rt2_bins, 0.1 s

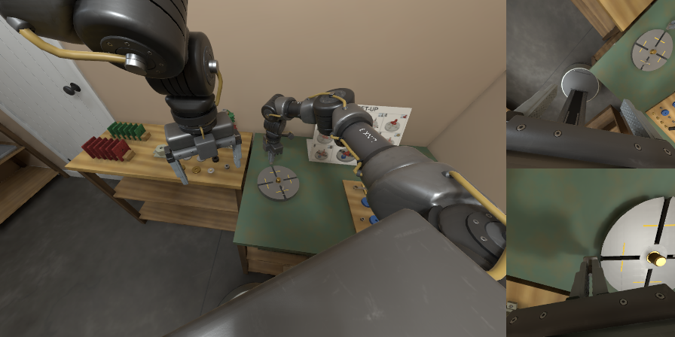R 636 -355 59, 0 0 -100, -100 -3 0, 7. L 385 -44 389, 0 0 -100, 0 -100 0, 110. Base. Camera 123 -31 676, 60 -26 -76, -40 -92 0

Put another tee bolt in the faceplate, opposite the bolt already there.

0 128 128 127 128 128 128 255 128 128 128 128 128 128 0 128 128 128
